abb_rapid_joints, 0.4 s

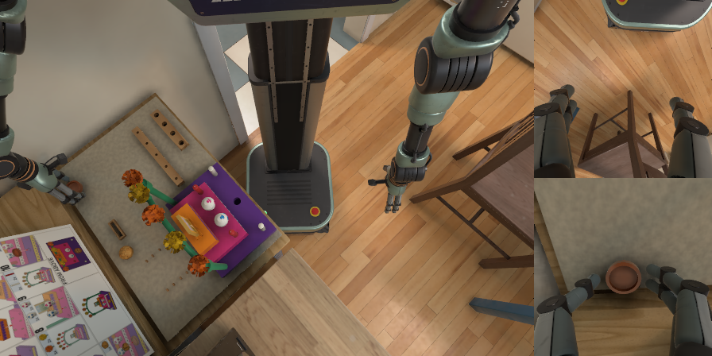R joints -22 49 49 73 -47 -84, 163 -654 817, 0 0 -100, 75 66 0, 63, tips 0 -41 146, 12 39 147, -12 40 147. L joints -7 6 28 -2 -24 2, 144 333 625, -3 12 -99, -100 1 4, 126, tips 0 75 145, 12 -74 147, -12 -74 147. Torso joints 930. Base. Camera 398 -20 1592, -30 -6 -95, 1 100 -7
T_ROB_R: MoveAbsJ [-22.2,49.0,48.8,73.4,-47.0,-84.5], vmax, fine, tool0;
T_ROB_R: g_MoveTo 63.3;
T_ROB_R: Set_thumb [0.0,-40.8,145.7];
T_ROB_R: Set_index [11.5,39.4,146.9];
T_ROB_R: Set_middle [-11.5,39.8,146.8];
T_ROB_L: MoveAbsJ [-6.5,6.3,28.0,-2.0,-23.5,1.8], vmax, fine, tool0;
T_ROB_L: g_MoveTo 126.1;
T_ROB_L: Set_thumb [0.0,75.1,145.5];
T_ROB_L: Set_index [11.5,-74.1,146.5];
T_ROB_L: Set_middle [-11.5,-74.1,146.5];
Set_torso [930.2];
Set_base [0.0,0.0,0.0];

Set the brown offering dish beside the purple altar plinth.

T_ROB_R: MoveAbsJ [-22.2,49.0,48.9,73.4,-47.0,-84.4], vmax, fine, tool0;
T_ROB_R: g_MoveTo 51.2;
T_ROB_R: Set_thumb [0.0,-33.9,145.8];
T_ROB_R: Set_index [11.5,32.7,146.9];
T_ROB_R: Set_middle [-11.5,33.0,146.8];
